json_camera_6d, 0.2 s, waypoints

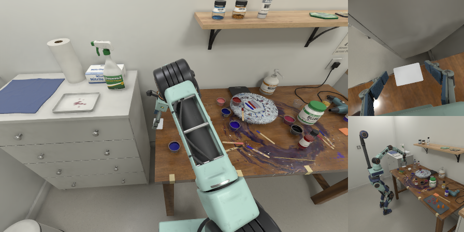R -113 22 927, -33 66 67, -1 -71 70, 112. Base. Head -4 45. Camera 706, 0 -71 -71
{"arm": {"position": [-0.113, 0.022, 0.927], "rotation": [-0.942, -0.230, -0.243, -0.006, -0.715, 0.700], "gripper": 0.112}, "base": [0.000, 0.000, 0.000], "head": [-0.069, 0.784]}

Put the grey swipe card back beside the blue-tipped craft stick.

{"arm": {"position": [-0.120, 0.027, 0.932], "rotation": [-0.942, -0.241, -0.234, 0.009, -0.714, 0.700], "gripper": 0.112}, "base": [0.000, 0.000, 0.000], "head": [-0.069, 0.784]}
